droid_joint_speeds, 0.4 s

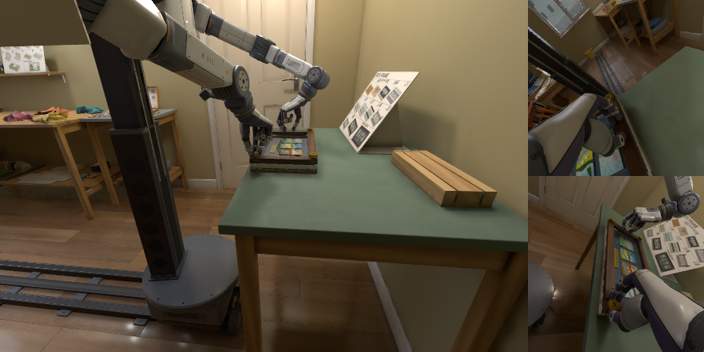R joints 11 72 -61 128 37 -32 9, 306 -203 863, 0 0 -100, 58 82 0, 17, tips 12 31 124, 24 61 124, 7 64 125, -10 43 56, -22 42 51. L joints 66 16 -96 64 97 -99 -142, 466 114 859, 0 2 -100, 98 -21 -1, 22, tips 16 -32 123, 24 -69 124, 6 -68 124, -10 -41 65, -21 -39 58. Torso joints 809. Base. Camera 302 -887 1078, 4 92 -40, 100 -6 -3

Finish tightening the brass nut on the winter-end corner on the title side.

[-0.03, 0.00, 0.02, 0.01, -0.11, 0.01, 0.13, 0.99, 0.004, 0.000, -0.002, 0.000, 0.000, 0.000, 0.000, 0.000, 0.000, 0.000, 0.000, 0.000, 0.000, 0.000, 0.000, 0.00, 0.00, 0.00, 0.00, 0.00, 0.00, 0.00, 0.68, 0.000, 0.000, 0.000, 0.000, 0.000, 0.000, 0.000, 0.000, 0.000, 0.000, 0.000, 0.000, 0.000, 0.000, 0.000, 0.000, 0.000, 0.000, 0.000]
